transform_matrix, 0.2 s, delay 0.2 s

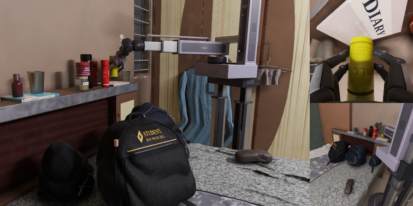R 742 -288 496, 13 -74 -66, 99 16 0, 50, tips 18 -33 146, 18 33 146, -18 29 146, -18 -30 146. Camera 1339 1399 583, -48 -86 -18, -88 48 2
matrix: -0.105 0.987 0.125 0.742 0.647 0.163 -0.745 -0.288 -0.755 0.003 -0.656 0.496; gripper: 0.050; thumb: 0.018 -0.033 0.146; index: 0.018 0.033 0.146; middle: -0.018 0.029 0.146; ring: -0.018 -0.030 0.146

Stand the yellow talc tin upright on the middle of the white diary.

matrix: -0.110 0.987 0.121 0.742 0.655 0.163 -0.738 -0.287 -0.748 -0.002 -0.664 0.493; gripper: 0.035; thumb: 0.018 -0.016 0.142; index: 0.018 0.009 0.140; middle: -0.018 0.007 0.140; ring: -0.018 -0.009 0.140
